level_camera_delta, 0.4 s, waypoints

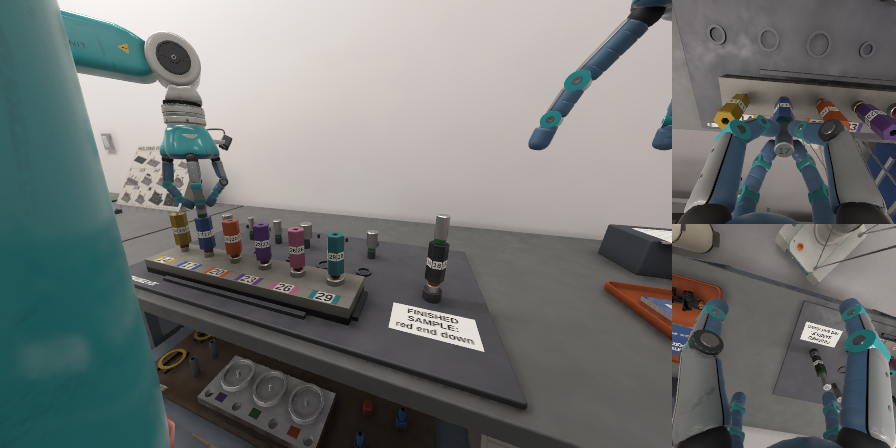R 231 -14 160, 0 100 0, -64 0 77, 126, tips 0 -73 123, 72 0 123, 0 72 123, -72 0 123. L -248 84 403, 0 100 -1, 87 0 49, 16, tips 0 15 122, 15 0 122, 0 -15 122, -15 0 122. Base. Head 50 18. Camera 1080, 0 30 95, 100 0 0

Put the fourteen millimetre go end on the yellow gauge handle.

R500500500 L499496500500500500525t500512501i512500501m500488501r488500501 B500500500
